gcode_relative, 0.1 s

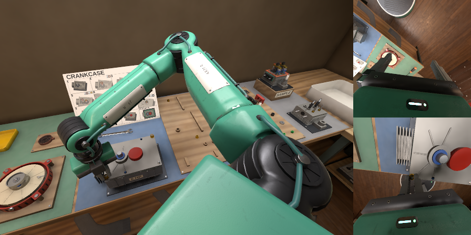R 459 -93 102, 0 -1 -100, -23 -97 1, 12. L 465 317 428, 0 0 -100, 0 100 0, 110. Base. Head -49 42. Camera 110 -62 598, 49 -56 -68, -75 -66 0

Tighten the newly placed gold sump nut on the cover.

T1 G91 G1 X0.1 Y0.0 Z0.0 A0.1 B0.4 C-11.5 S0.0
